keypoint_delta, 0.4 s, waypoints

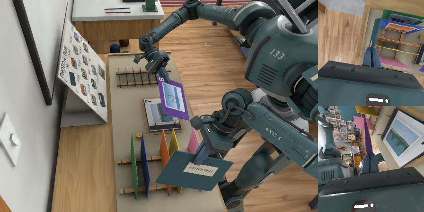R 74 743 917, 47 37 -80, -49 86 11, 1. L 143 649 457, -35 92 -18, -16 14 98, 3. Base. Camera 884, 4 70 72, 100 -5 0

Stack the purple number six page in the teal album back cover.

R446533518511475502529471505 L500500500501499496499500504 B500500500
